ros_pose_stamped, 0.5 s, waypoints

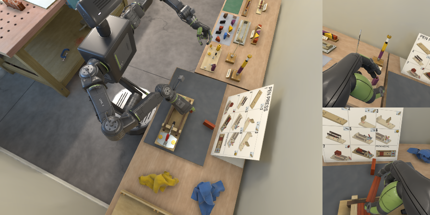R 546 -109 151, 20 43 -88, 89 -45 -1, 44, tips 15 7 124, 15 87 125, 6 45 63, -10 43 56, -22 42 51. L 503 321 210, 40 -70 -58, -87 -50 0, 27, tips 15 -26 124, 24 -68 125, 7 -68 125, -10 -40 66, -21 -39 59. Base. Camera 562 -530 1030, -17 36 -92, 93 38 -2
right_pose: {position: {x: 0.5462, y: -0.1091, z: 0.1509}, orientation: {x: -0.826, y: -0.507, z: -0.206, w: 0.135}}
right_gripper: {position: 0.0439}
right_thumb: {thumb_x: 0.0152, thumb_y: 0.0072, thumb_z: 0.1244}
right_index: {index_x: 0.0146, index_y: 0.0868, index_z: 0.1252}
right_middle: {middle_x: 0.0062, middle_y: 0.0453, middle_z: 0.0627}
right_ring: {ring_x: -0.0099, ring_y: 0.0426, ring_z: 0.0559}
right_little: {little_x: -0.0218, little_y: 0.0417, little_z: 0.0508}
left_pose: {position: {x: 0.5032, y: 0.3208, z: 0.2100}, orientation: {x: 0.770, y: -0.446, z: 0.394, w: 0.229}}
left_gripper: {position: 0.0268}
left_thumb: {thumb_x: 0.0153, thumb_y: -0.0260, thumb_z: 0.1239}
left_index: {index_x: 0.0240, index_y: -0.0680, index_z: 0.1250}
left_middle: {middle_x: 0.0067, middle_y: -0.0676, middle_z: 0.1249}
left_ring: {ring_x: -0.0098, ring_y: -0.0397, ring_z: 0.0657}
left_little: {little_x: -0.0209, little_y: -0.0394, little_z: 0.0592}
base: {forward: 0.0000, left: 0.0000, turn_left: 0.000}

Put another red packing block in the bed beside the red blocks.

right_pose: {position: {x: 0.5028, y: -0.1137, z: 0.1349}, orientation: {x: -0.703, y: -0.664, z: -0.179, w: 0.179}}
right_gripper: {position: 0.0285}
right_thumb: {thumb_x: 0.0159, thumb_y: 0.0224, thumb_z: 0.1235}
right_index: {index_x: 0.0156, index_y: 0.0722, index_z: 0.1244}
right_middle: {middle_x: 0.0062, middle_y: 0.0454, middle_z: 0.0627}
right_ring: {ring_x: -0.0102, ring_y: 0.0420, ring_z: 0.0562}
right_little: {little_x: -0.0212, little_y: 0.0407, little_z: 0.0514}
left_pose: {position: {x: 0.5030, y: 0.3210, z: 0.2105}, orientation: {x: 0.774, y: -0.442, z: 0.393, w: 0.227}}
left_gripper: {position: 0.0265}
left_thumb: {thumb_x: 0.0158, thumb_y: -0.0258, thumb_z: 0.1239}
left_index: {index_x: 0.0239, index_y: -0.0685, index_z: 0.1250}
left_middle: {middle_x: 0.0057, middle_y: -0.0678, middle_z: 0.1250}
left_ring: {ring_x: -0.0099, ring_y: -0.0398, ring_z: 0.0651}
left_little: {little_x: -0.0206, little_y: -0.0395, little_z: 0.0592}
base: {forward: 0.0000, left: -0.0004, turn_left: 0.000}
